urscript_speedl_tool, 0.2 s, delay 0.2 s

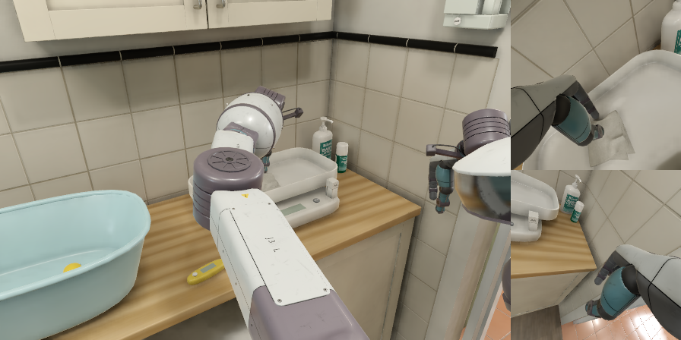R 459 490 797, 0 100 0, 17 0 99, 24, tips 21 28 154, 22 89 155, 9 54 93. L 8 502 1055, 3 100 -8, 39 -9 -92, 6, tips 21 -39 153, 23 -77 155, 9 -54 93. Camera 625, -1 44 90, 100 3 0

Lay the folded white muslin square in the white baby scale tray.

speedl(in_tool([0.001, 0.000, 0.000, 0.00, 0.00, 0.00]), a=5) # right
rq_move(203) # right
set_thumb([0.000, 0.000, 0.000]) # right
set_index([0.000, 0.000, 0.000]) # right
set_middle([0.000, 0.000, 0.000]) # right
speedl(in_tool([0.019, 0.031, -0.002, 0.05, -0.08, 0.69]), a=5) # left
rq_move(235) # left
set_thumb([0.000, 0.000, 0.000]) # left
set_index([0.000, 0.000, 0.000]) # left
set_middle([0.000, 0.000, 0.000]) # left
